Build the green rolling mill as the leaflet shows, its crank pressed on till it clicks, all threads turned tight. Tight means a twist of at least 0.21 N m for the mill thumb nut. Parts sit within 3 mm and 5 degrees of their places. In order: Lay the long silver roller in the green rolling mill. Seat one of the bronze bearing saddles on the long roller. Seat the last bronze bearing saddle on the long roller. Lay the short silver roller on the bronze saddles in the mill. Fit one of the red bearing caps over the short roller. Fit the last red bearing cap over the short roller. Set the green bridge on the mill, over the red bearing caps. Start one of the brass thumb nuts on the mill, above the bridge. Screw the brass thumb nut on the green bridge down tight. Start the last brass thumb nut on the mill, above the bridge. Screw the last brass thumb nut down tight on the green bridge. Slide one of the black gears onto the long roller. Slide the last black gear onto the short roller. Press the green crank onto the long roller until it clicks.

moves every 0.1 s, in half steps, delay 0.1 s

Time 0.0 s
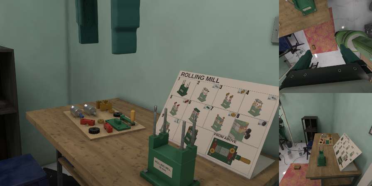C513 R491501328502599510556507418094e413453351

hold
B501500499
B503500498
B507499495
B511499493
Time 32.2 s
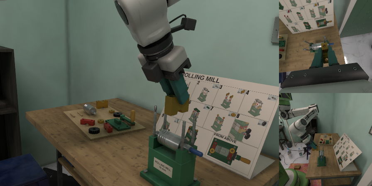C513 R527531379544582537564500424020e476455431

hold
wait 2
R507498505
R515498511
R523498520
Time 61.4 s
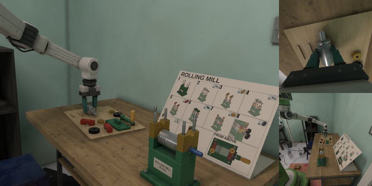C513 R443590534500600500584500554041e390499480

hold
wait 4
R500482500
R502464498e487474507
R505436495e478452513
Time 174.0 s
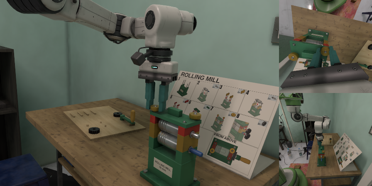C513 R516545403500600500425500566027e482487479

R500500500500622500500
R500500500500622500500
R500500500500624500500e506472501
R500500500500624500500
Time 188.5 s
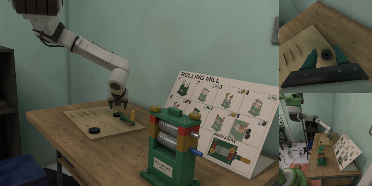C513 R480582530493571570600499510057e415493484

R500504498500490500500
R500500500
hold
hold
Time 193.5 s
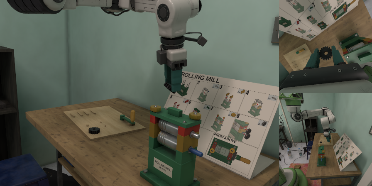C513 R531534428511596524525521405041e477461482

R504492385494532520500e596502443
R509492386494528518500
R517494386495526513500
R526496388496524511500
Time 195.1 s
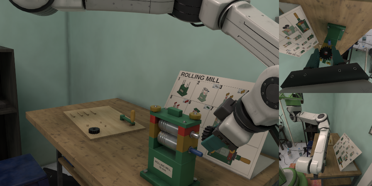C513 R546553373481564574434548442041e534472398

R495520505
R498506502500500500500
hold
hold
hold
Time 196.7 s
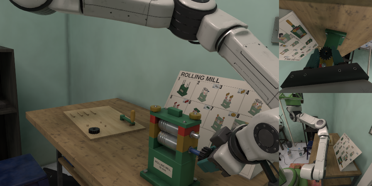C513 R547567376480562576432547444041e533483395

R495498505
R495500505
R495500505
hold
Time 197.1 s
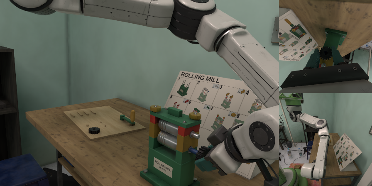C513 R546567378480562576432547443041e533483397

hold
R500498500
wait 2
R495498507
R489498515
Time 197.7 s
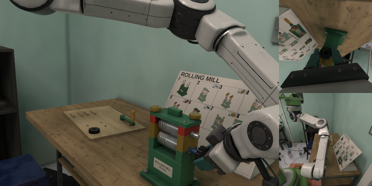C513 R545567378480562576432547443041e533483397

R484500520
R482500522
R484498520
R489498515
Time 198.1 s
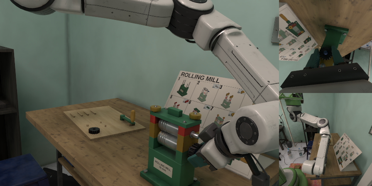C513 R542567382480563575432547443041e533482402

R493498508
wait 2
R500500500500500500510
R500500500500500500508
hold
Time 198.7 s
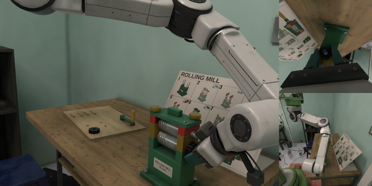C513 R541567383481563575432547443041e533482403

hold
hold
hold
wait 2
R508500490
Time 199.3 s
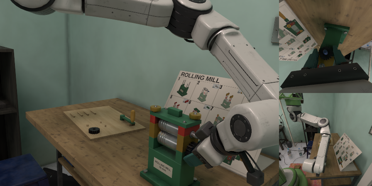C513 R541567383480563575432547443049e533482403

R518498478
R522490471e502494469
R521478473498500498500
R520454477488496492500
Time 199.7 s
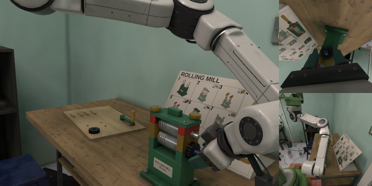C513 R544566380480563575432547443049e533482399

R518432480477494487500
R511418485465490479500
R505414495457486472500e485416603
R496416509453482471500e471416623
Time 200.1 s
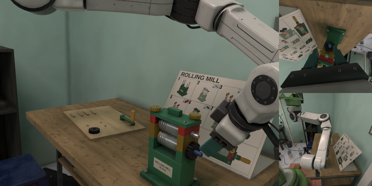C513 R547553375484575564439543434049e533471407

R484422520450482474500e453426637
R467434536450480476500
R456444554455480479500
R448464572468484482500
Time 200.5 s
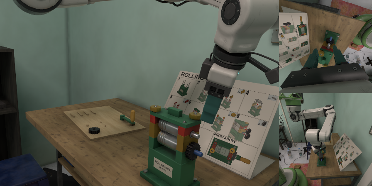C513 R544537379495595532456527414049e524456435

R446484581481488488500
R463496555492492493500e443514571
Re480540533
Re501556512
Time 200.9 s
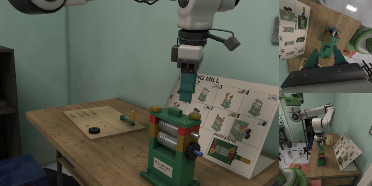C513 R534532394503599516467516407049e507454460

Re503562505
Re501560506
R499502527502496498508e482546520
R498504576504490491500
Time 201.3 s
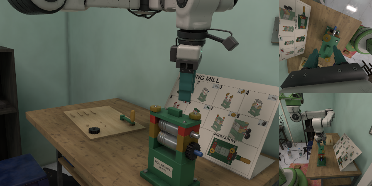C513 R534532394503599516467516407049e505468464

R503504612505484485500
R514504624506482482500
R524506624508480480500e412490555
R526508623507478476500e412492547
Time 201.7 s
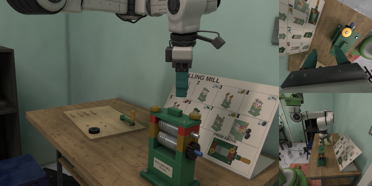C513 R535533414510598520478521405057e491468475

R524510622507476474500e409498544
R518512623506474472500e408510538
R503514622506474472500e401514535
R484520620506474470500e388518532
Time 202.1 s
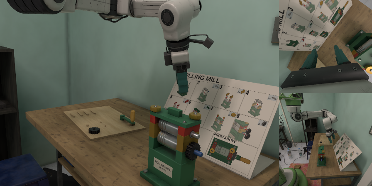C513 R540536443525593528503529404057e466469486

R460524609504474469500
R436526593504474469500
R416526575504474469500
R404528557502476469500
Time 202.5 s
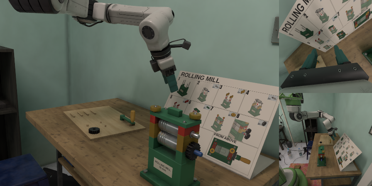C513 R533540463537586536524528407057e445473490

R395528543499478467500
R390528531499478467500
R392528521500480471500
R399528513501482475500e341550415
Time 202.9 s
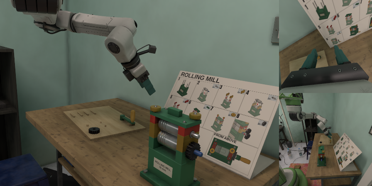C513 R508547473551574544548519414057e401484480

R402528510499484476500e349548393
R395534508499484476500e353534374
R391538507499486478500e364512361
R390546503498488480500e384502355
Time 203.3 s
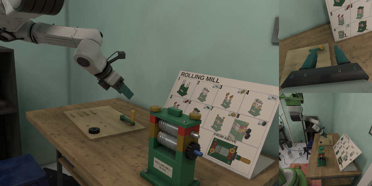C513 R490553475557565550559510420057e377491462

R394556500498490482500
R406570499497492486500
R426578497498496492500
R457580499
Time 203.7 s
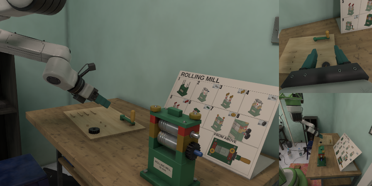C513 R468564475561558554565501424057e358492433

R482576500
R496560501
R500540500
R500520500
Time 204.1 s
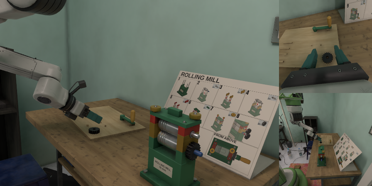C513 R462580475562557554566500425057e357500426

R500506500
hold
hold
hold
R500506500e500510490
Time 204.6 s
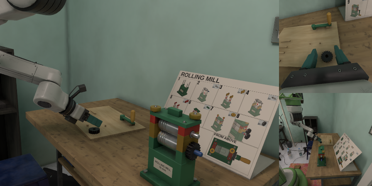C513 R462583475562558554566500425057e358502425

R498516498500500498500e501516485
R498526498
R500530498500500500460
R502526500500500500460
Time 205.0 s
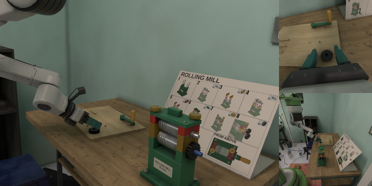C513 R462586475562557554566500425057e358505423

R500518500500500500460
R500510500
hold
R500500500500500500460
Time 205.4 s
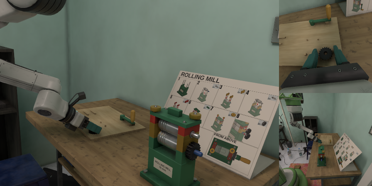C513 R462590475562557554566500425044e359508423

R500498498500500500460
hold
R500498500
hold
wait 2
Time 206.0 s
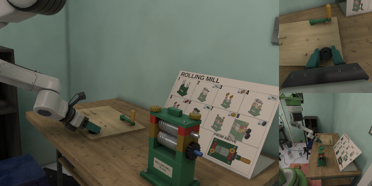C513 R462590475562557554566500425041e359508423

R500484500
R502466500
R508446498
R520432498
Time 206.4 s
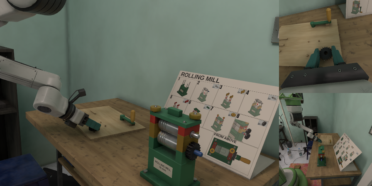C513 R462584475562557554566500425041e358504425

R548426496503500504500e509482541
R579428496504502507500e530508563
R599438493506504511500
R605448492510508516500
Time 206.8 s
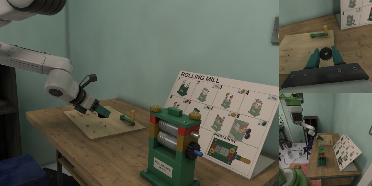C513 R477569474560559554564505424041e363504437

R608456489510510520500
R608462489511510522500e618550606
R610466489514510526500e635554598
R610468487514512528500e652544593
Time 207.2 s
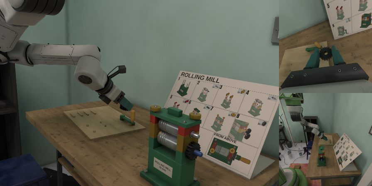C513 R497562472555564555558519421041e380510455

R609470485514514530500e667528585
R608472481515516532500e675514572
R610474479513516534500
R609474475514518536500
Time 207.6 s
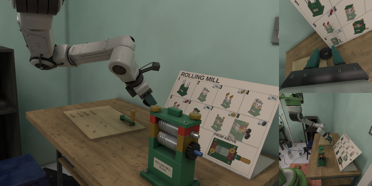C513 R522555469544570556540541418041e423516476

R608474471514518536500e685458535
R608474467514520536500e688412530
R606476461514520538500e696372516
R603474456512520538500e690356491
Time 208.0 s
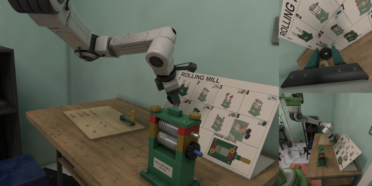C513 R542551463533575558519555418041e453507482

R599474444510520539500e676368461
R593474437508522539500e656388436
R584474425508522539500e638410420
R572476415508520537500e623432407
